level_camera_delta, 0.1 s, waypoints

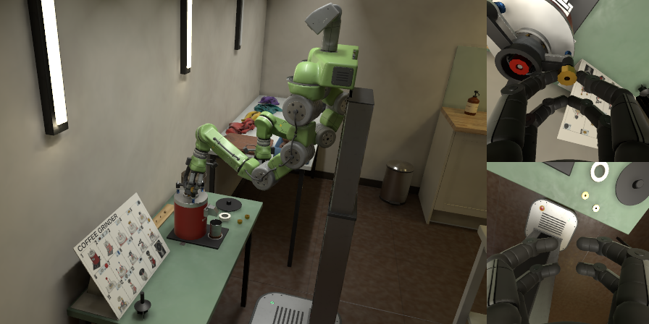R 131 792 1690, 0 100 -1, -17 1 99, 20, tips 19 -18 131, 18 18 130, -18 18 130, -18 -18 130. L -178 816 1567, -25 96 -9, 34 0 -94, 19, tips 19 16 147, 18 -19 147, -18 -6 142, -18 6 143. Base. Camera 1811, 3 40 92, 100 -7 0

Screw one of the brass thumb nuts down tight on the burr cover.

R500500500500500501499t500500500i500500500m500500500r500500500 L502500512500585501486t500490497i500515495m500501500r500499500 B500500500
